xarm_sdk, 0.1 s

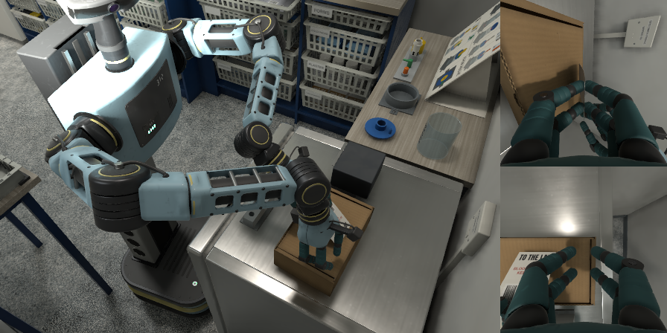R 619 -207 131, 26 -6 -96, -22 -98 0, 19, tips 19 -18 131, 19 18 131, -19 18 131, -19 -18 131. L 587 -107 148, 79 -18 -58, 56 -13 82, 0, tips 18 7 130, 19 -5 129, -19 -5 129, -19 6 130. Base. Camera 630 -587 855, -26 59 -76, 94 35 -5
right.set_servo_cartesian([619.2, -206.5, 131.5, -179.8, -15.7, -12.8])
right.set_gripper_position(147)
right.move_thumb(18.8, -17.6, 131.0)
right.move_index(18.6, 17.9, 131.0)
right.move_middle(-18.6, 17.9, 131.2)
right.move_ring(-18.6, -17.7, 130.9)
left.set_servo_cartesian([586.8, -106.8, 147.9, 125.4, -0.1, 77.1])
left.set_gripper_position(0)
left.move_thumb(18.2, 6.7, 130.0)
left.move_index(18.6, -5.0, 128.9)
left.move_middle(-18.6, -5.2, 128.8)
left.move_ring(-18.6, 6.5, 129.7)
base.move(0.0, 0.0, 0.0)

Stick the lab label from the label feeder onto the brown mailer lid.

right.set_servo_cartesian([623.2, -196.4, 129.6, -179.8, -15.6, -12.8])
right.set_gripper_position(146)
right.move_index(18.6, 17.6, 131.0)
right.move_middle(-18.6, 17.9, 130.7)
right.move_ring(-18.6, -16.9, 130.5)
left.set_servo_cartesian([580.7, -104.4, 124.7, 128.0, -0.1, 77.1])
left.set_gripper_position(1)
left.move_thumb(18.2, -3.3, 126.0)
left.move_index(18.6, 3.0, 125.9)
left.move_middle(-18.6, 2.8, 125.8)
left.move_ring(-18.6, -7.1, 122.0)
base.move(-0.1, -0.1, 0.0)
